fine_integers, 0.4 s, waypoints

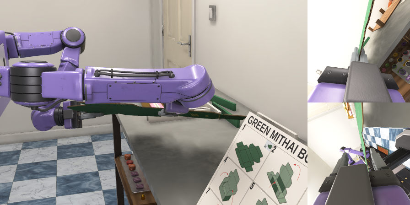R 591 -322 272, -8 93 -36, -16 -37 -91, 70. L 430 16 147, 94 -31 12, -1 -38 -92, 7. Base. Camera 376 -1270 539, 18 94 -27, 98 -20 -3
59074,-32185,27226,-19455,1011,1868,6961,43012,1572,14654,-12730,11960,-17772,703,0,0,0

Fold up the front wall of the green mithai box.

59052,-32181,25704,-19480,1019,1859,6961,43376,1173,14251,-12851,11861,-18435,0,-2,0,-2
